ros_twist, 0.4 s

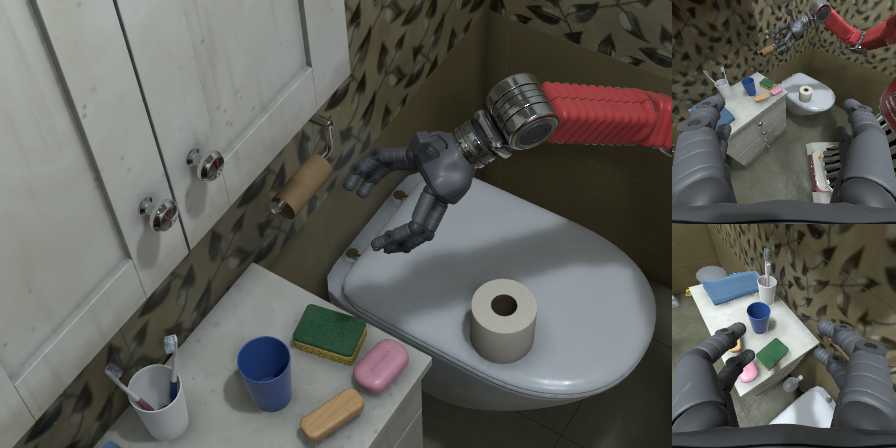R 507 -471 460, 85 7 -53, 18 -97 16, 79, tips 18 -50 147, 18 45 147, -18 45 147, -18 -45 147. L 471 88 605, 0 -90 -43, -100 2 -5, 126, tips 18 74 147, 18 -74 147, -18 -74 147, -18 74 147. Camera 638 432 1614, -6 -61 -79, -98 18 -7

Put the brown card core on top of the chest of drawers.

right_twist: {linear: {x: 0.066, y: -0.051, z: -0.102}, angular: {x: -0.62, y: 0.27, z: 0.08}}
right_gripper: {position: 0.069}
right_thumb: {thumb_x: 0.000, thumb_y: 0.001, thumb_z: -0.002}
right_index: {index_x: 0.000, index_y: -0.008, index_z: 0.000}
right_middle: {middle_x: 0.000, middle_y: -0.008, middle_z: 0.000}
right_ring: {ring_x: 0.000, ring_y: 0.007, ring_z: 0.000}
left_twist: {linear: {x: 0.000, y: 0.000, z: 0.000}, angular: {x: 0.00, y: 0.00, z: 0.00}}
left_gripper: {position: 0.126}
left_thumb: {thumb_x: 0.000, thumb_y: 0.000, thumb_z: 0.000}
left_index: {index_x: 0.000, index_y: 0.000, index_z: 0.000}
left_middle: {middle_x: 0.000, middle_y: 0.000, middle_z: 0.000}
left_ring: {ring_x: 0.000, ring_y: 0.000, ring_z: 0.000}
